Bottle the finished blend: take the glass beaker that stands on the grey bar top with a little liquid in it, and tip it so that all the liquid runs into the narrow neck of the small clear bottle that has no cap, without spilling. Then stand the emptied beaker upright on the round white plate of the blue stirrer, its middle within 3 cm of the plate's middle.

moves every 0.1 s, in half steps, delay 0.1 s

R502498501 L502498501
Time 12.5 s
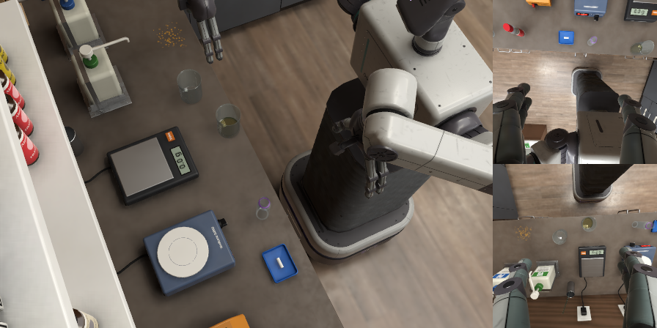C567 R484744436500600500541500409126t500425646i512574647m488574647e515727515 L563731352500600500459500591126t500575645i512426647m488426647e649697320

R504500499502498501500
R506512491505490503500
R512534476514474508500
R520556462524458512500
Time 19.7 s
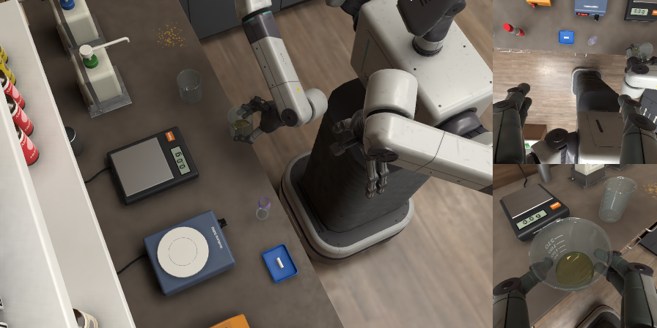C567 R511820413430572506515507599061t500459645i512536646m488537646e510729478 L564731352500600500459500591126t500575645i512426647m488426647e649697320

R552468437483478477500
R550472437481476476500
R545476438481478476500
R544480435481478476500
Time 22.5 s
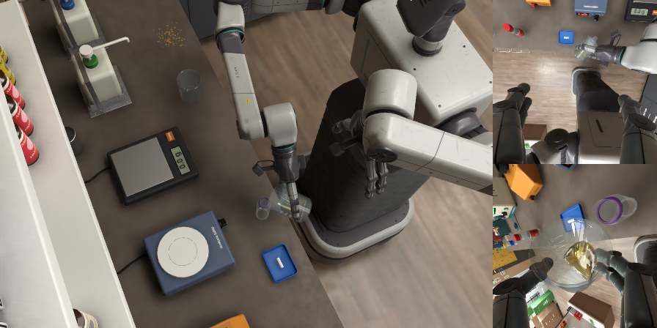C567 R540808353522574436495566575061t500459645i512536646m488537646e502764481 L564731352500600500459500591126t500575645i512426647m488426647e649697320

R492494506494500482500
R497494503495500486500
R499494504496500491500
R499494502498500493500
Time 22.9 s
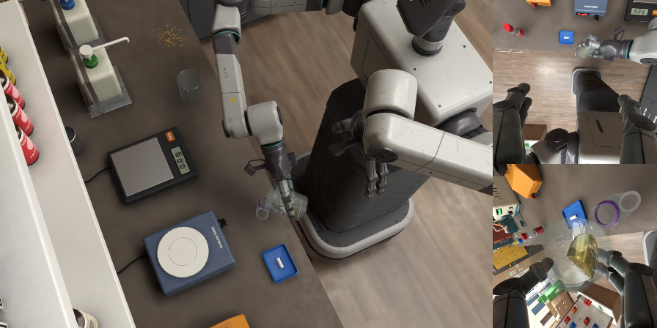C567 R538807353530569434503569573061t500459645i512536646m488537646e502770484 L564731351500600500459500591126t500575645i512426647m488426647e649697320

R501494502497500495500
R501494502499500496500
R501494504499500496500
R501494502499500496500
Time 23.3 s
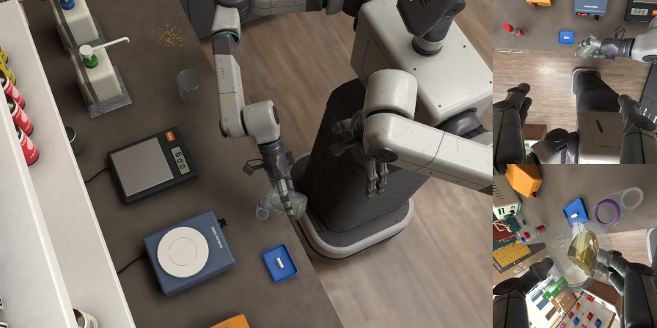C567 R538806353532567433505569572061t500459645i512536646m488537646e502772485 L564731351500600500459500591126t500575645i512426647m488426647e649697320

R499496502497500495500
R499494502497500495500
R501494504499500496500
R501494504499500496500
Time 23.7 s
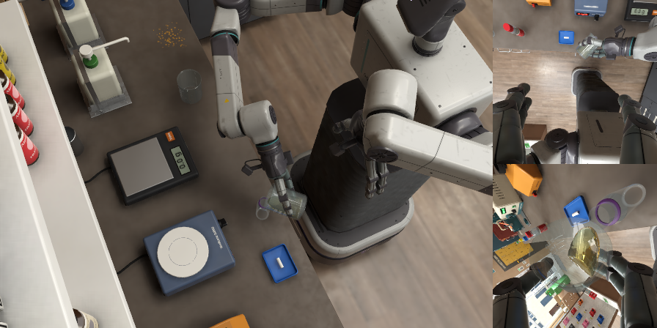C567 R538806354535565432508570571061t500459645i512536646m488537646e502774486 L564731351500600500459500591126t500575645i512426647m488426647e649697320

R499494504497500495500
R499494502497500495500
R499496502499500496500
R501496502499500496500
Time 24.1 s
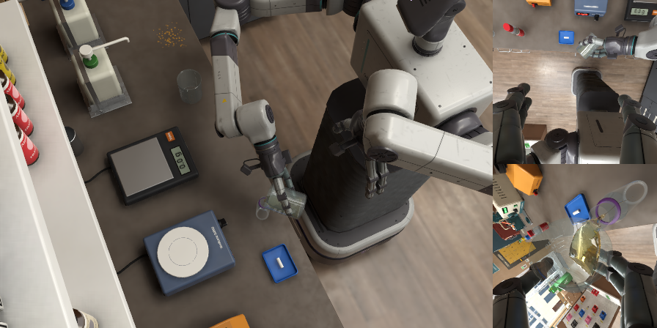C567 R538805354537563432511570570061t500459645i512536646m488537646e502776486 L564731352500600500459500591126t500575645i512426647m488426647e649697320

R501494502499500496500
R499494504499500496500
R499494504497500495500
R499494502497500495500
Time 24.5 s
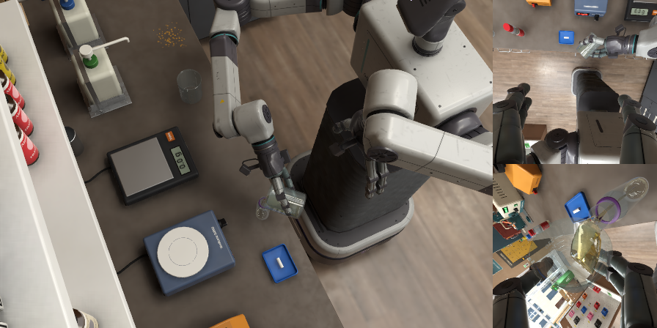C567 R537805354539561431513571570061t500459645i512536646m488537646e502778487 L564731351500600500459500591126t500575645i512426647m488426647e649697320

R501494502499500496500
R501494502499500496500
R499494502497500495500
R499496504497500495500
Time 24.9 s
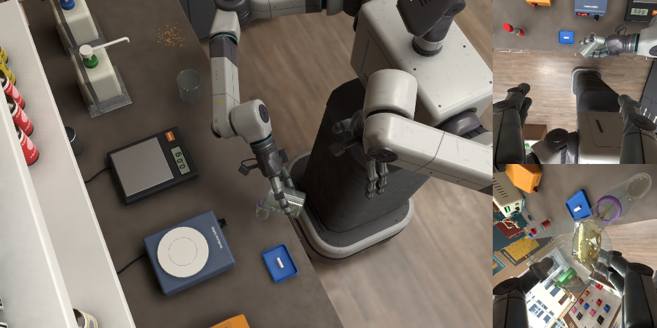C567 R537804354542558430516571569061t500459645i512536646m488537646e502779487 L564731351500600500459500591126t500575645i512426647m488426647e649697320

R499496504499500496500
R499494502499500496500
R501494502499500496500
R501494502497500495500
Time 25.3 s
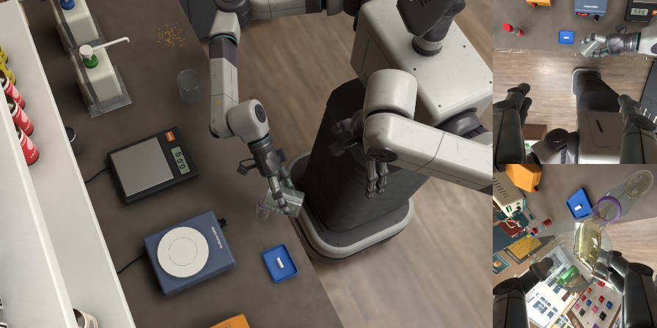C567 R537804354544556430518571568061t500459645i512536646m488537646e503781488 L564731352500600500459500591126t500575645i512426647m488426647e649697320

R499494504497500495500
R499496504500500494500
R499496502500500494500
R501494502
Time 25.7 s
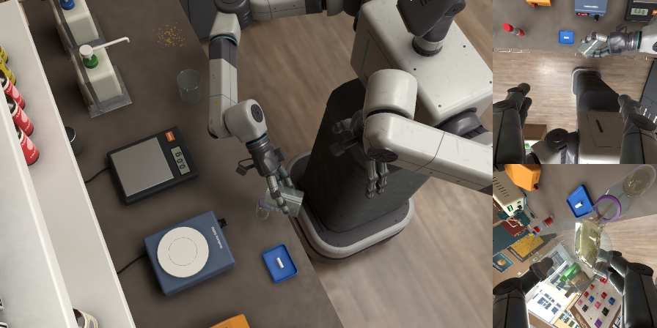C567 R536803354546554429521570568061t500459645i512536646m488537646e503783488 L564731352500600500459500591126t500575645i512426647m488426647e649697320

R501494502497500495500
R499494504497500495500
R499496504499500496500
R497494503498500493500
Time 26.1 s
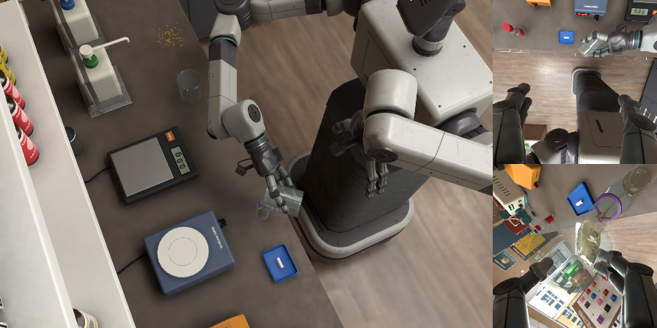C567 R536803354548551429524571567061t500459645i512536646m488537646e504785489 L564731352500600500459500591126t500575645i512426647m488426647e649697320

R499494502498500493500
R499494504498500493500
R497492503496500491500
R497492503497500489500
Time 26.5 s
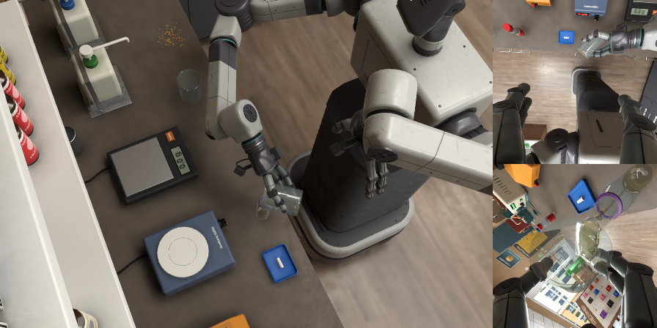C567 R535802354551547428528570565061t500459645i512536646m488537646e504788490 L564731351500600500459500591126t500575645i512426647m488426647e649697320

R497492503497500489500
R497494503495500486500
R495492505496500484500
R495490505496500484500
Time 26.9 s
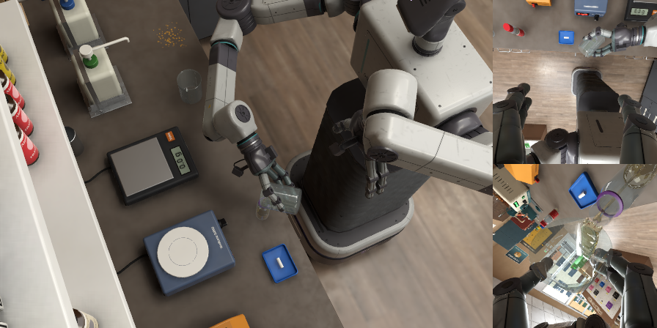C567 R534800355556539427535569564061t500459645i512536646m488537646e506792490 L564731352500600500459500591126t500575645i512426647m488426647e649697320

R495490505494500482500
R495492505494500482500
R495494505494500484500
R493492504494500484500
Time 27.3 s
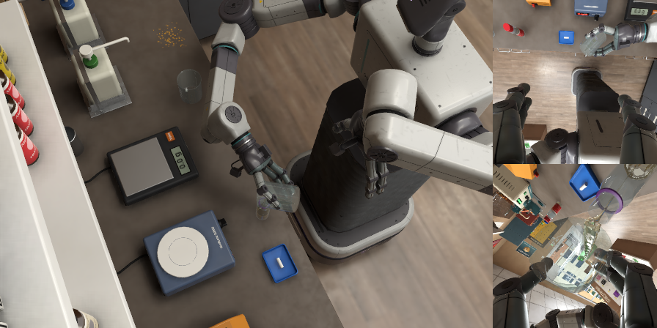C567 R533799355560529425544566561061t500459645i512536646m488537646e508798491 L564731352500600500459500591126t500575645i512426647m488426647e649697320

R495492503495500486500
R497494503497500489500
R499494502498500493500
R501496502
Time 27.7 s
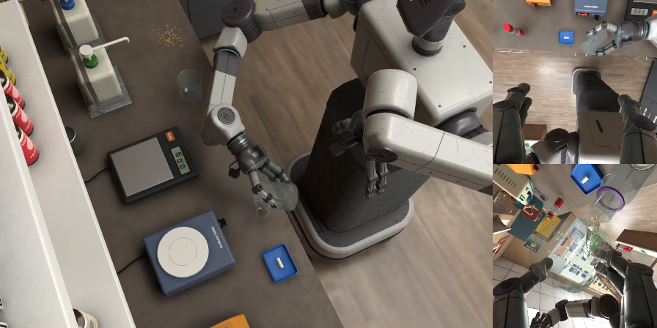C567 R532798355562522425550563559061t500459645i512536646m488537646e509802491 L564731352500600500459500591126t500575645i512426647m488426647e649697320

R501496502499500498500
hold
hold
R499496502501500498500
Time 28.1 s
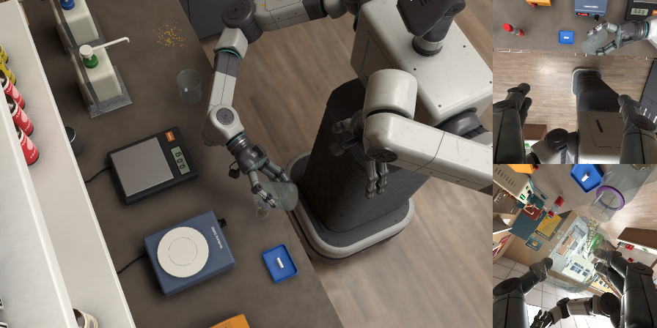C567 R531798355563521425551563559061t500459645i512536646m488537646e510802491 L564731352500600500459500591126t500575645i512426647m488426647e649697320

hold
hold
hold
hold
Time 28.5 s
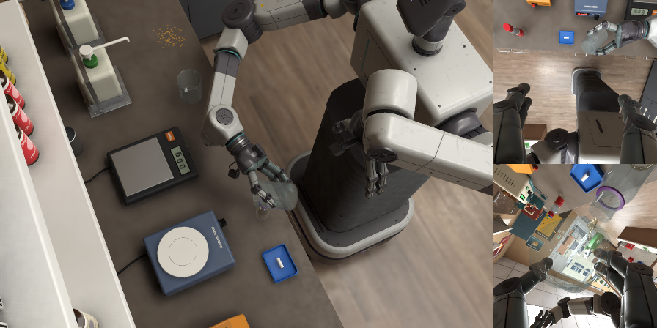C567 R531798355563520425551562559061t500459645i512536646m488537646e510802491 L564731352500600500459500591126t500575645i512426647m488426647e649697320

hold
hold
hold
hold
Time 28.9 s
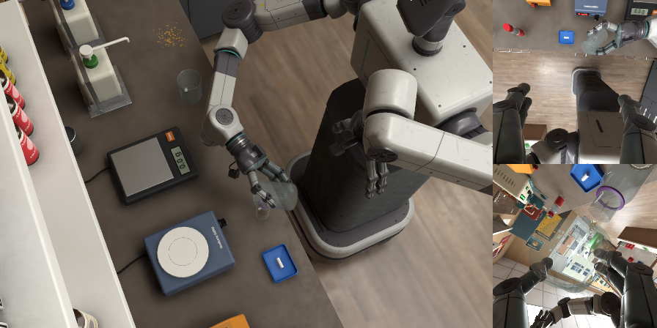C567 R531798355563520425551562559061t500459645i512536646m488537646e510802491 L564731352500600500459500591126t500575645i512426647m488426647e649697320

hold
hold
hold
hold
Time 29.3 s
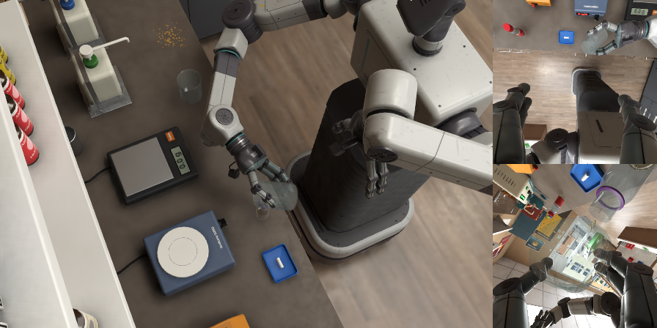C567 R531798355563520425551562559061t500459645i512536646m488537646e510802491 L564731352500600500459500591126t500575645i512426647m488426647e649697320

hold
hold
hold
hold
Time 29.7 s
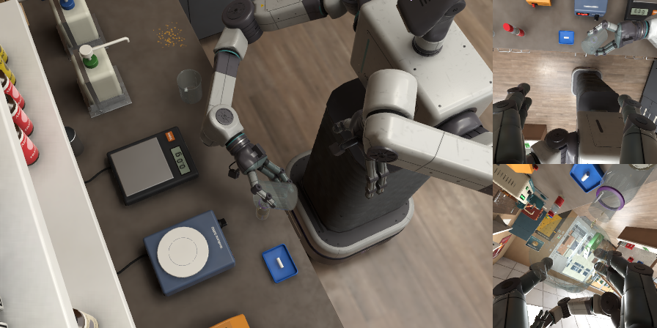C567 R531798355563520425551562559061t500459645i512536646m488537646e510802491 L564731352500600500459500591126t500575645i512426647m488426647e649697320

hold
hold
hold
hold
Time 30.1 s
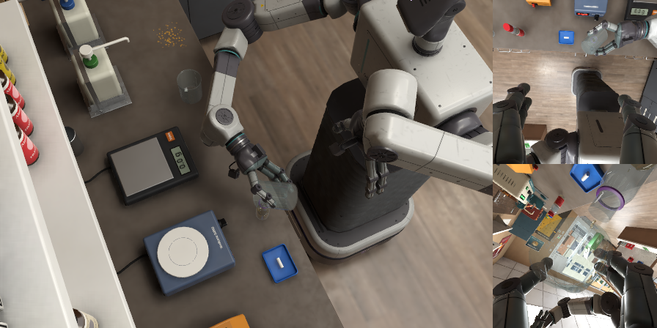C567 R531798355563520425551562559061t500459645i512536646m488537646e510802491 L564731352500600500459500591126t500575645i512426647m488426647e649697320

hold
hold
hold
hold
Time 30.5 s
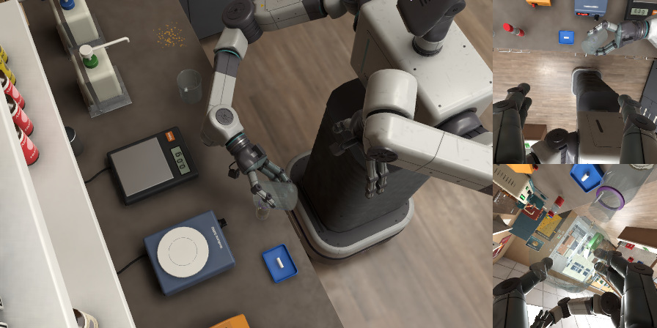C567 R531798355563520425551562559061t500459645i512536646m488537646e510802491 L564731352500600500459500591126t500575645i512426647m488426647e649697320

hold
hold
hold
hold
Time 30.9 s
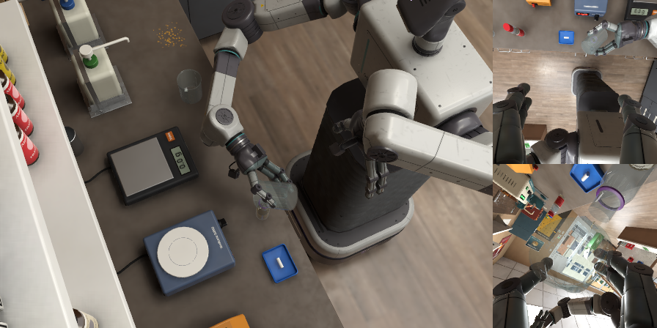C567 R531798355563520425551562559061t500459645i512536646m488537646e510802491 L564731352500600500459500591126t500575645i512426647m488426647e649697320

hold
hold
hold
hold
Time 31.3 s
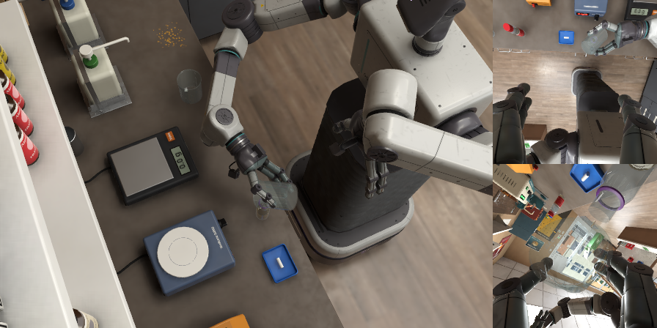C567 R531798355563520425551562559061t500459645i512536646m488537646e510802491 L564731352500600500459500591126t500575645i512426647m488426647e649697320

hold
hold
R505498503498498506500
R507500504498498514500
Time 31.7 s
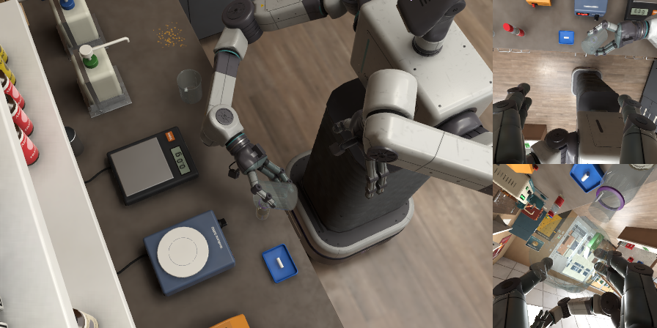C567 R532798355563521425550563559061t500459645i512536646m488537646e510802491 L564731352500600500459500591126t500575645i512426647m488426647e649697320

R512500503498496522500
R515502504498494531500
R519504505497492534500
R517504507497492536500
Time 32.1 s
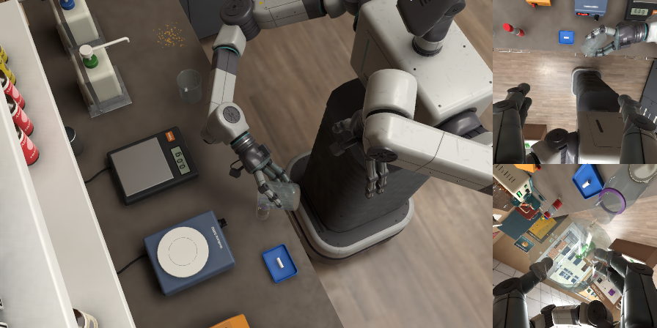C567 R534800356560533427532573560061t500459645i512536646m488537646e507797491 L564731352500600500459500591126t500575645i512426647m488426647e649697320

R515508506499492537500e486462498
R515508506498492539500
R513506506498492539500
R513504506497492536500
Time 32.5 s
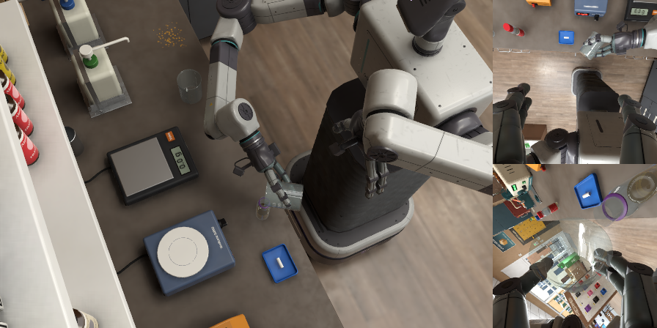C567 R537802357553548430506580559061t500459645i512536646m488537646e505789491 L564731352500600500459500591126t500575645i512426647m488426647e649697320

R509496504497494536500
R504488501498492539500
R495482495498492539500
R488476491499492537500
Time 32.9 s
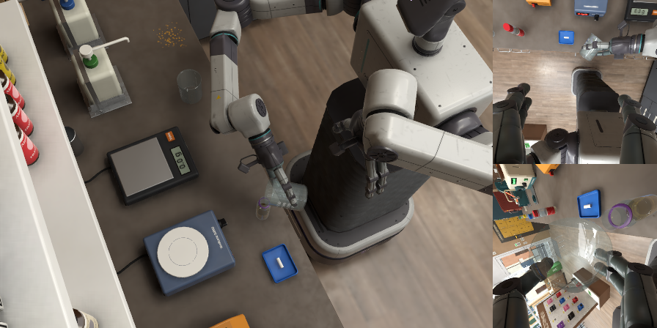C567 R537801356541560431480580557061t500459645i512536646m488537646e503781489 L564731352500600500459500591126t500575645i512426647m488426647e649697320

R478474488497492536500
R469476484497492536500
R464480480499494537500
R456482478498494539500
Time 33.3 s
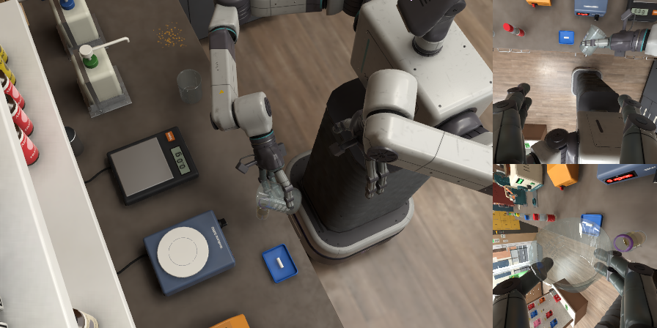C567 R530797352527568432455571554061t500459645i512536646m488537646e502772484 L564731352500600500459500591126t500575645i512426647m488426647e649697320

R454488480497492536500
R450492478497492536500
R448496478496494538500
R446498477496494538500
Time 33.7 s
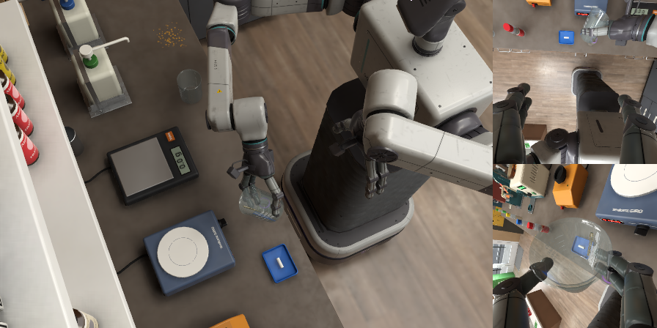C567 R518796347511572431434557549061t500459645i512536646m488537646e502766480 L564731351500600500459500591126t500575645i512426647m488426647e649697320

R442502478497492536500e502480484
R440504478497492536500e503482482
R438504477498494539500
R438508477496494538500
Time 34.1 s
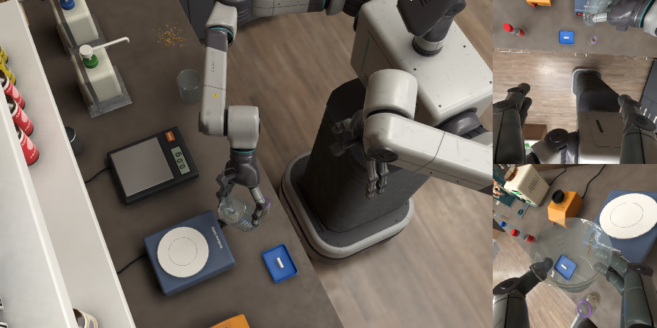C567 R504798341495571430417536543061t500459645i512536646m488537646e502762476 L564731351500600500459500591126t500575645i512426647m488426647e649697320

R436510477497494536500
R432516476497494536500
R425518470497492536500
R421524469497494534500
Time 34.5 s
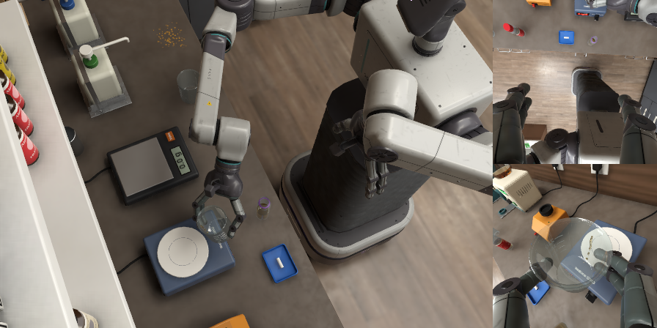C567 R488801334480566428408513538061t500459645i512536646m488537646e503763471 L564731351500600500459500591126t500575645i512426647m488426647e649697320

R419534468497496526500
R426540468497496518500
R446542477
R472536488
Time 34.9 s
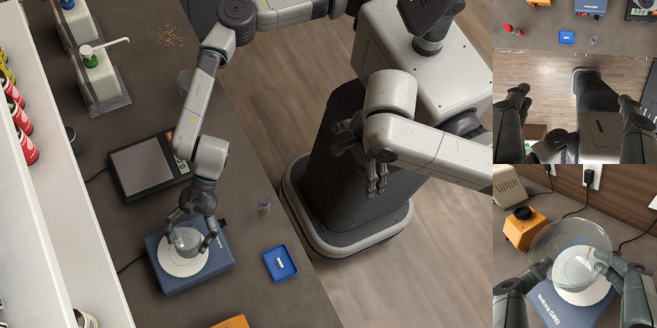C567 R472810327473562426406500534061t500459645i512536646m488537646e505770463 L564731351500600500459500591126t500575645i512426647m488426647e650697320

R488526497
R498516499
R499510502499502502500
R501506502
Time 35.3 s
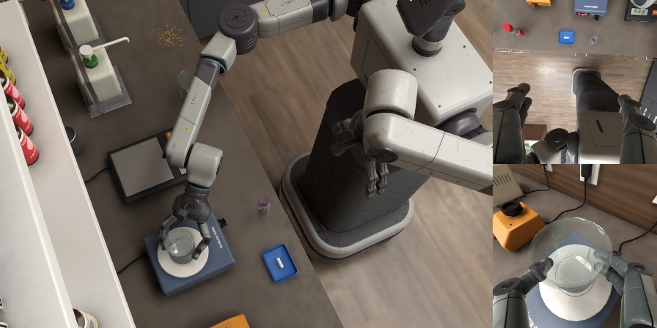C567 R470815326472562426406500535061t500459645i512536646m488537646e506772461 L564731352500600500459500591126t500575645i512426647m488426647e650697320

R501502502
hold
hold
hold
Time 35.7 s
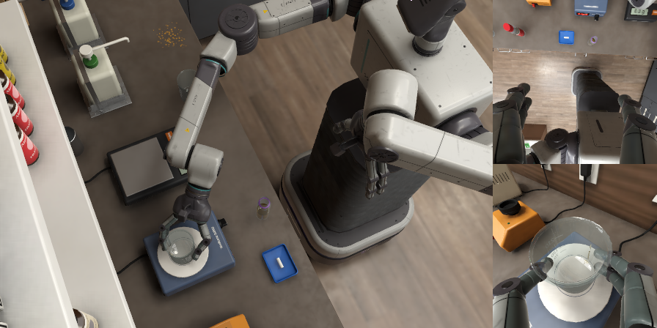C567 R470816326472561426406500535061t500459645i512536646m488537646e506773461 L564731351500600500459500591126t500575645i512426647m488426647e650697320

hold
hold
Rt500515498i500489499m500489499
Rt500502500i500498500m500498500
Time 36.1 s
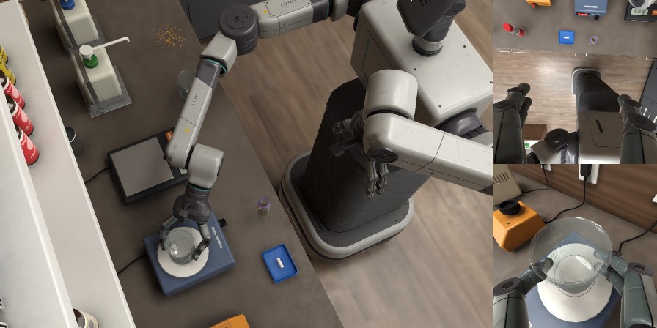C567 R470816326472561426406500535061t500459645i512536646m488537646e506773461 L564731351500600500459500591126t500575645i512426647m488426647e649697320

Rt500499500i500501500m500501500
Rt500499500i500501500m500501500
Rt500499500i500502500m500502500
Rt500498500i500502500m500502500
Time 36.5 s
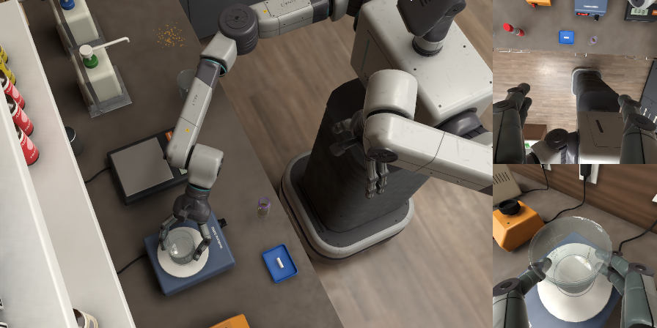C567 R470816326472562426406500535065t500456645i512538647m488539646e506773461 L564731351500600500459500591126t500575645i512426647m488426647e649697320

Rt500493500i500510500m500509500
Rt500491500i500511500m500510500
Rt500494500i500509500
Rt500499500
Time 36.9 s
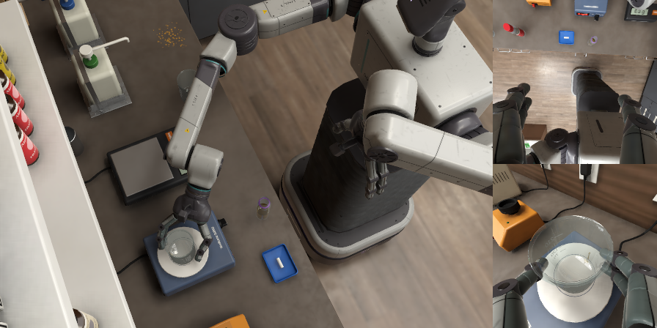C567 R470816326472562426406500535082t500448646i512548647m488547647e506773461 L564731351500600500459500591126t500575645i512426647m488426647e650697320

hold
hold
R502494507t500497500i500504500m500504500
R507488514t500491500i500510500m500510500
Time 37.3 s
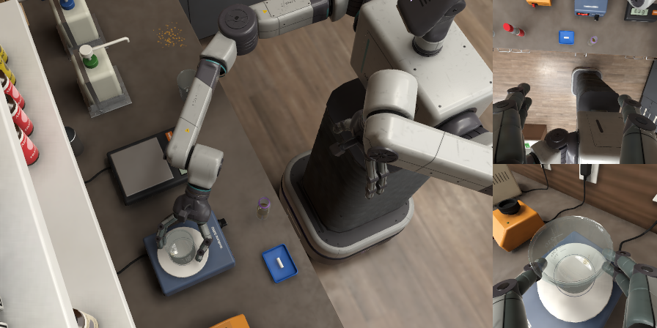C567 R470816326472562426406500535083t500449646i512549647m488549646e506773462 L564731351500600500459500591126t500575645i512426647m488426647e650697320

R510476523t500488500i500514500m500514500
R515462539t500489500i500511500m500511500
R520448551
R522436558
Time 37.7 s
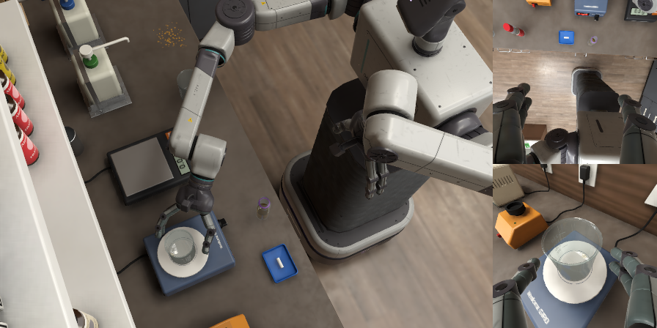C567 R473809334472561426407500536109t500437646i512562647m488562647e503768470 L564731351500600500459500591126t500575645i512426647m488426647e650697320

R522428558
R520432551
R516446540
R511460528
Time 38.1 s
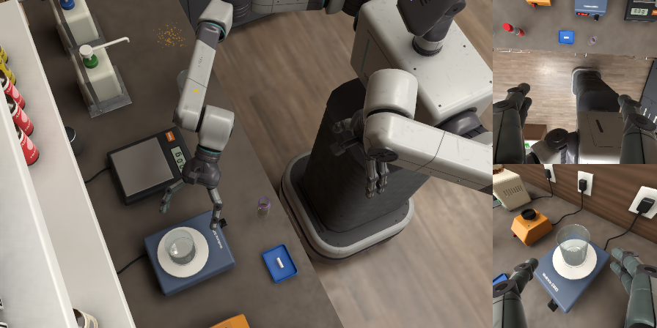C567 R477795344472561426406500535110t500436646i512563647m488563647e502761481 L564731352500600500459500591126t500575645i512426647m488426647e650697320

R506476516
hold
hold
hold
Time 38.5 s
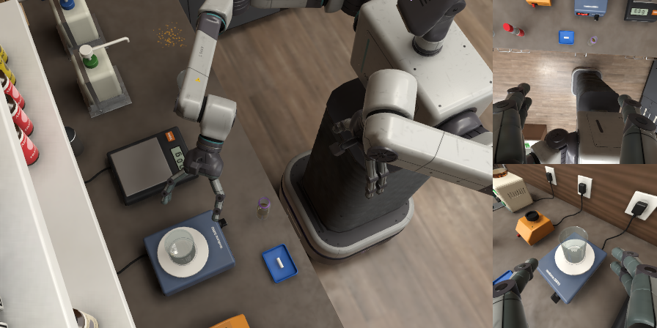C567 R478792346472561426406500535110t500436646i512563647m488563647e502760483 L564731351500600500459500591126t500575645i512426647m488426647e649697320

hold
hold
hold
hold
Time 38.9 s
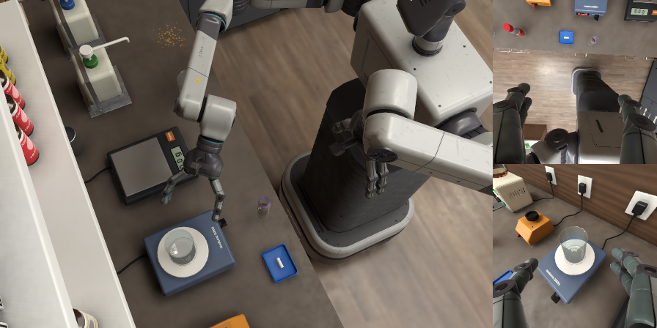C567 R478793346472562426406500535110t500436646i512563647m488563647e502760483 L564731352500600500459500591126t500575645i512426647m488426647e649697320

hold
hold
hold
hold
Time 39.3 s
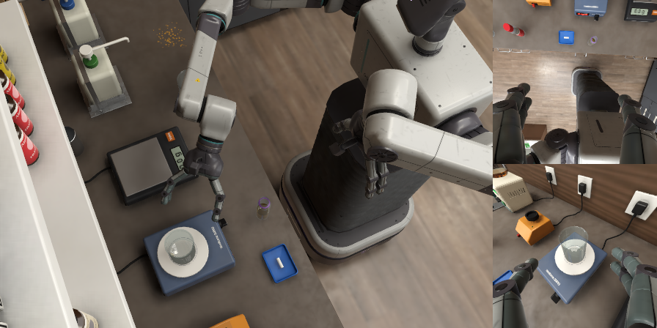C567 R478793346472562426406500535110t500436646i512563647m488563647e502760483 L564731352500600500459500591126t500575645i512426647m488426647e649697320

hold
hold
hold
hold
